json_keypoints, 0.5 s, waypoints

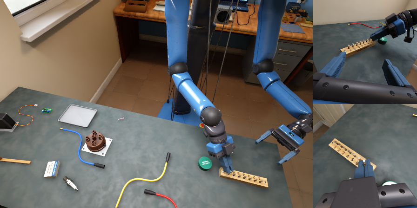R 649 -76 49, 67 28 -69, 38 -93 0, 5. L 612 110 76, 36 -87 -34, -92 -38 0, 94. Base. Camera 849 -411 708, -65 11 -75, 14 99 3
{"right": {"points": [568.4, -108.7, 131.1, 644.4, -64.0, 48.7, 654.0, -87.5, 48.7]}, "left": {"points": [569.0, 214.1, 116.7, 559.4, 88.1, 75.7, 664.7, 131.7, 75.6]}, "base": [0.0, 0.0, 0.000]}

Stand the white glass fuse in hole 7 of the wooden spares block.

{"right": {"points": [569.1, -108.6, 126.3, 644.8, -63.5, 43.9, 654.7, -87.8, 43.9]}, "left": {"points": [569.1, 213.9, 116.7, 559.4, 87.9, 75.6, 664.8, 131.5, 75.5]}, "base": [-0.1, -0.1, 0.000]}
